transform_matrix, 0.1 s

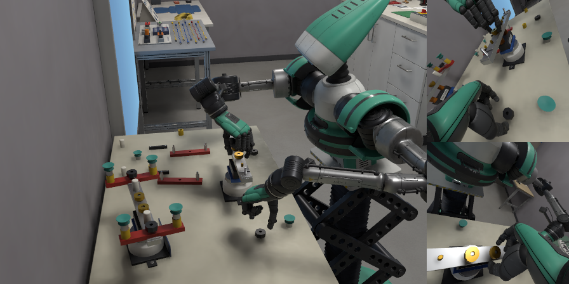R 408 45 153, 0 0 -100, -77 64 0, 24, tips 15 20 124, 15 73 125, 6 44 74, -10 41 66, -21 39 59. L 417 261 58, 0 0 -100, -50 87 0, 31, tips 15 -15 125, 15 -78 126, 6 -43 74, -10 -40 66, -21 -39 60. Base. Camera 788 1196 786, -23 -87 -44, -96 27 -3
right matrix: -0.643 -0.766 -0.001 0.408 -0.766 0.643 -0.002 0.045 0.002 -0.001 -1.000 0.153; gripper: 0.024; thumb: 0.015 0.020 0.124; index: 0.015 0.073 0.125; middle: 0.006 0.044 0.074; ring: -0.010 0.041 0.066; little: -0.021 0.039 0.059
left matrix: -0.865 -0.501 -0.004 0.417 -0.501 0.865 -0.004 0.261 0.006 -0.001 -1.000 0.058; gripper: 0.031; thumb: 0.015 -0.015 0.125; index: 0.015 -0.078 0.126; middle: 0.006 -0.043 0.074; ring: -0.010 -0.040 0.066; little: -0.021 -0.039 0.060
base: 0.000 0.000 0.000

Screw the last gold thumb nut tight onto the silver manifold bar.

right matrix: -0.642 -0.766 -0.002 0.408 -0.766 0.642 -0.002 0.045 0.003 0.000 -1.000 0.154; gripper: 0.022; thumb: 0.015 0.022 0.124; index: 0.015 0.071 0.125; middle: 0.007 0.044 0.074
left matrix: -0.865 -0.501 -0.004 0.417 -0.501 0.865 -0.004 0.261 0.005 -0.002 -1.000 0.058; middle: 0.006 -0.044 0.074
